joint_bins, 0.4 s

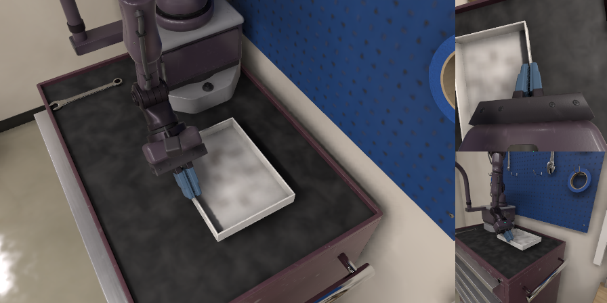R joints 32 51 -7 135 143 52 1, 320 -158 1014, 71 0 -71, 0 -100 0, 3. Camera 690 -290 1614, -54 30 -79, 50 86 -1

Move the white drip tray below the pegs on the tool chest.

99 139 142 129 174 134 116 0
